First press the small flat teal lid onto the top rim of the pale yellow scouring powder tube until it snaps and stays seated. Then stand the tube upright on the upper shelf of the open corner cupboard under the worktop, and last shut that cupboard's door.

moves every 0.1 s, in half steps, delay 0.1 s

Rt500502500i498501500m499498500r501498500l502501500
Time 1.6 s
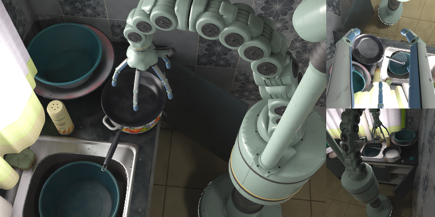C562 R482791424500600500422500437183t500400692i595469692m559581692r441581692l405469692e529696411

Rt500500499i493502501m496494501r504494501l507502501
Rt500521506i477508506m486480506r514480506l523508506
Rt500523507i477508506m486480506r514480506l523508506
Rt500521505i477508504m485480504r515480504l523508504
Rt500510501i476508502m490486501r515480502l524508502
Rt500506500i476508501m492490500r515480501l524508501
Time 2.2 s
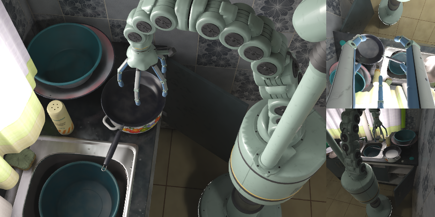C562 R482791424500600500422500437130t500425698i566479698m541556698r459556698l434479698e529696411

Rt500508500i477508500m494491499r514480500l523508500
Rt500509499i477508498m494492498r513483498l520507498
Rt500509499i477507497m495493498r509487497l515505497
Rt500511499i477507496m495493498r507491497l511504497
Rt500512498i478507494m495494498r505493497l508503497
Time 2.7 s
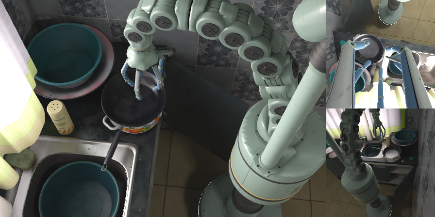C562 R482791424500600500422500437087t500438697i528491696m531542696r480528696l467489696e529696411

Rt500512497i478507493m496494497r505494496l507502496
Rt500510497i479507492m496495497l505502497
R501502504t500509496i480507490l503501498
R502512517501500502500i480506489
R502524533505502505500i481506488
